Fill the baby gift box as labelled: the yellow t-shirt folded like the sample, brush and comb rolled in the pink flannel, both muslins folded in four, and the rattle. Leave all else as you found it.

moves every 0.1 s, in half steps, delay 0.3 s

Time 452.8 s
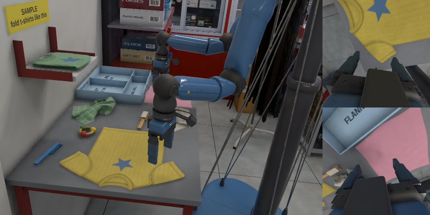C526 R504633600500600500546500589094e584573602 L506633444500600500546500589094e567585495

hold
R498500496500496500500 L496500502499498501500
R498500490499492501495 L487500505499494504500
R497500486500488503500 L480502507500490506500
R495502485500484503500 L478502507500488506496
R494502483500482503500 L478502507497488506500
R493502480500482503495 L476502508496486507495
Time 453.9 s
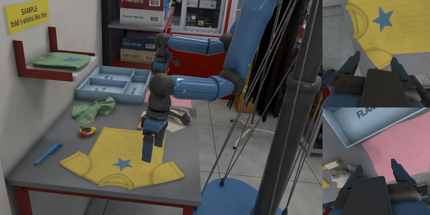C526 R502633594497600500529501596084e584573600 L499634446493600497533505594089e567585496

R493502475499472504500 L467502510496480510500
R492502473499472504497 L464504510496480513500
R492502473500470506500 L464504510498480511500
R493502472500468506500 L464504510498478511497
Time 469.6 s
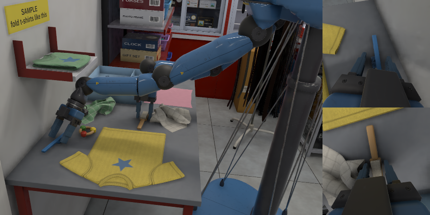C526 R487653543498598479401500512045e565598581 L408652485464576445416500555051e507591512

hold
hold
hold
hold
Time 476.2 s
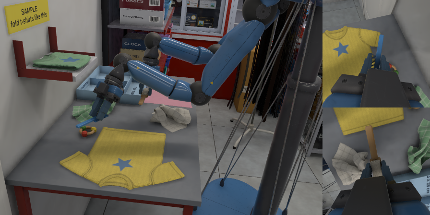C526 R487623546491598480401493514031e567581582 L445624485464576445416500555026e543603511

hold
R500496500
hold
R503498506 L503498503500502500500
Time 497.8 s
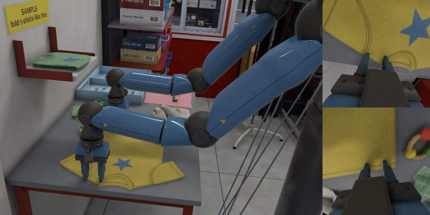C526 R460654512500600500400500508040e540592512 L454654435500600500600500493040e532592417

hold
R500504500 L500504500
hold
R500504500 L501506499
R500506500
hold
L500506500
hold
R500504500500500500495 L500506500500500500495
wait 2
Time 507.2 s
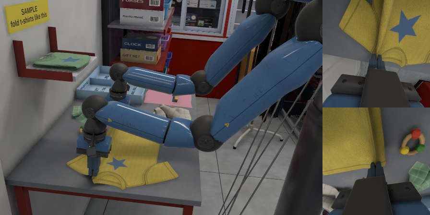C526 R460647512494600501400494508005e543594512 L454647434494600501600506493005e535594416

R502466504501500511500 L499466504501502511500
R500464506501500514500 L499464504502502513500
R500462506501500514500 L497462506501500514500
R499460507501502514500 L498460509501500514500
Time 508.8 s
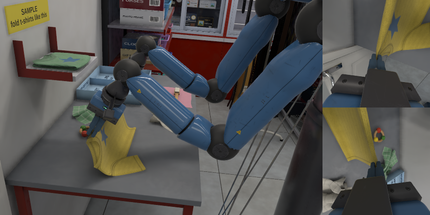C526 R461613518452587505413451510005e558602513 L452613441452587505587549490005e547601417

R504462517502502515500 L497462516502502515500
R506460517502502515500 L497462519503504514500
R506460517502504513500 L495460520503504514500
R505462518502504513500 L495460520502504515500
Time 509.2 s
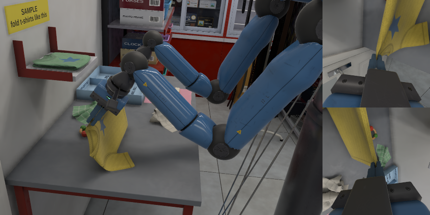C526 R461606521444582508418443510005e560603514 L451606445444582508582557490005e548601418

R504462517502504515500 L494462519502504515500
R504464517502504515500 L495464520502504513500
R505466518502504513500 L497464519502504513500
R506466517502504513500 L495466517502502513500
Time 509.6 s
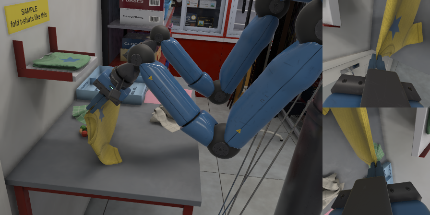C526 R463596526434574511426433512005e562604515 L450596449434574512573567488005e548601419

R505468515502504513500 L495470517502502513500
R505472515502504510500 L497470516502504513500
R505474513502502510500 L498474514502504510500
R503476511502502510500 L498478511502502507500
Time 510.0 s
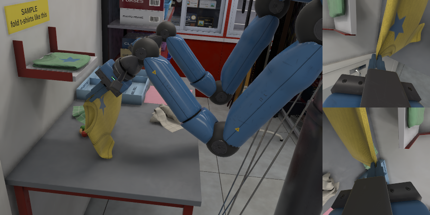C526 R464589529428568514433427513005e563604515 L449590453429569514567573488005e548600420

R502480510502502507500 L498480509502502507500
R502486507502502504500 L498484509500502506500
R502490504
R501496501 L501496501
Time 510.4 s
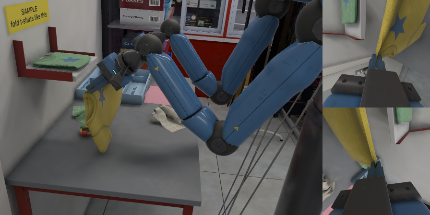C526 R465584532424563516439422513005e564605516 L449584456424563517561578487005e548600422

hold
hold
hold
hold
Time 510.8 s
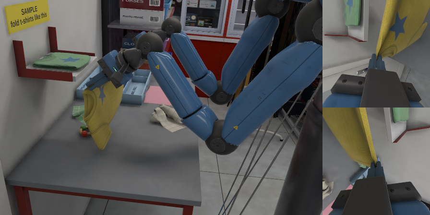C526 R465582532423562517440421513005e564605516 L448583457423562517560579487005e547600422

hold
hold
L500500500
hold
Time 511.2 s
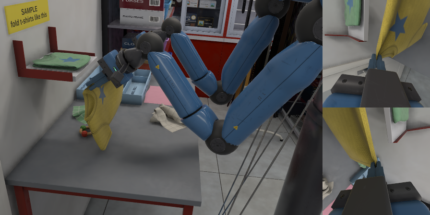C526 R465583532423562517440421513005e564605516 L449583457423562517560579487005e547600422

hold
hold
hold
hold
hold
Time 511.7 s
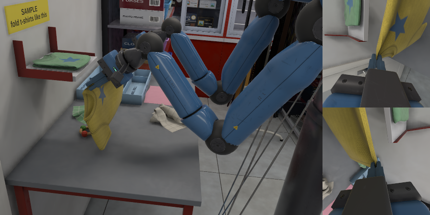C526 R465583532423562517440421513005e564605516 L448583457423562517560579487005e547600422

R497502500 L494502500
R493504502 L489504501
R489506501499502499500 L486504501
R487506502 L485506502500502497500
R487508502500500497500 L485508502
R490508502500500497500 L486508503500502497500
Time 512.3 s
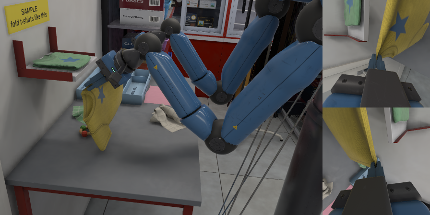C526 R463583533424562517439422514005e564604516 L446584457423562517561578487005e546599422

R493508502500502497500 L489508503
R496508502500502497500 L494508500499500499500
R504510498 L503510497499500499500
R511510497499502499500 L511510497500502497500
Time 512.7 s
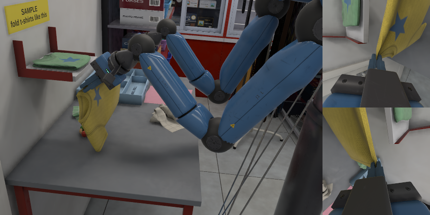C526 R461585533425564517438423514005e562604516 L443585458425564518562577486005e545598422

R521510495 L518512495
R528512493 L522512493
R531514490501502499500 L525514493500502500500
R531516490500502497500 L527516492499502499500
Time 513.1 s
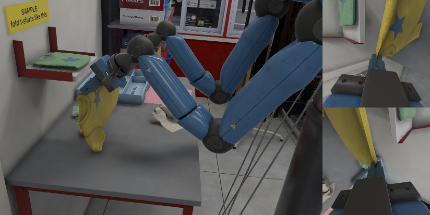C526 R462587533426565518437424515005e563604516 L444588457426565518563576485005e545599422

R531520490500502497500 L525520490500502497500
R529524489500502497500 L522522493500502497500
R529526489500502497500 L522528490498502496500
R531530490498504496500 L524530489
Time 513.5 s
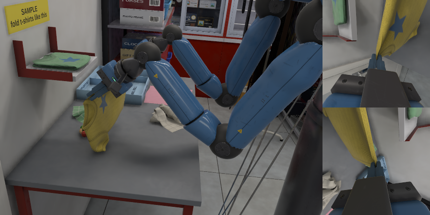C526 R469591531427566519436425516005e569606514 L450591456427566519564576484005e550601420

R531532487 L524532489500504497500
R532532486500502497500 L524532489498504496500
R533534487498504496500 L524532489498504496500
R533534487 L525532487
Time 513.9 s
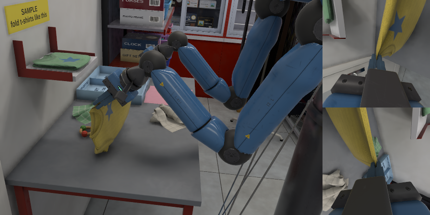C526 R476597528429568520435426518005e578608513 L455598453429567520565574482005e556604417

R535532486498502496500 L528532487500502497500
R535530486498504496500 L528530487498504496500
R535530486 L528530487
R536532484500502497500 L529532486500502497500
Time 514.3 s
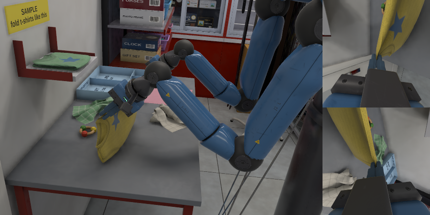C526 R483605525431569521433428520005e588609512 L460605451431569521566572480005e563606414

R537532483498504496500 L531532487498502496500
R539532484 L531532487498504496500
R539532484500502497500 L531532487
R539532484498502496500 L530532484500502497500
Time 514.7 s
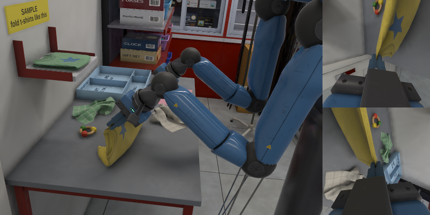C526 R491612521433571522432430522005e598610513 L467612448433571522568570478005e570608410

R539530484498504496500 L530530484497504497500
R537530483 L532530486497504497500
R537532483500502497500 L531530487500502497500
R539532484498502496500 L529530486500502497500
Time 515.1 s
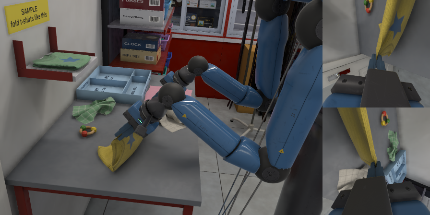C526 R500619518436573523431432524005e609608514 L473619445436573523569568476005e579609407

R536530484498502496500 L529530486498502496500
R533528484498504496500 L528530487498502496500
R533528484 L528528487500502497500
R535528486500502497500 L529528486500502497500
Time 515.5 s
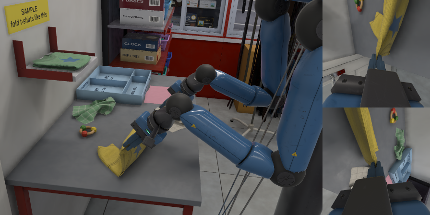C526 R509627513438575524430434526005e619606519 L481627441438575524570566473005e589610404

R536530484498502496500 L529530486498502496500
R536530484498502496500 L529530486497502497500
R535530483498502496500 L532530486497504497500
R535530483498502496500 L532530486498502496500
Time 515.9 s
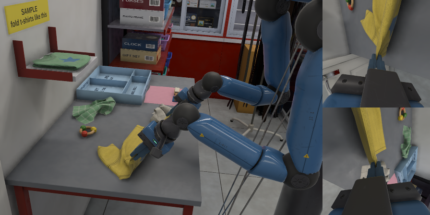C526 R516633510440576525429435528005e623604523 L486633439440576524571564472005e594609402

R536530484497502497500 L529530486498502496500
R535530486498502496500 L529530486498502496500
R533530484497502494500 L529528486498502496500
R532528483 L529528486498502496500
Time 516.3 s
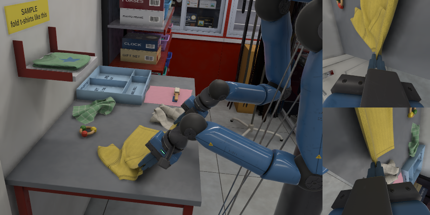C526 R524640506443578524428438530005e627601531 L494641435443579524572562469005e603608400

R529526486498500496500 L526526486
R528524487498502496500 L522524488500502497500
R525520487 L521522489498502496500
R522518490500500497500 L518518492
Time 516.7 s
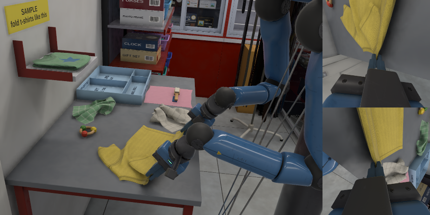C526 R531647503446580524426441532005e627600538 L500647432445580524574560468005e610606399

R517514494498500496500 L517514494499500499500
R514510494 L513510495
L506506497
R501502499 L501502499
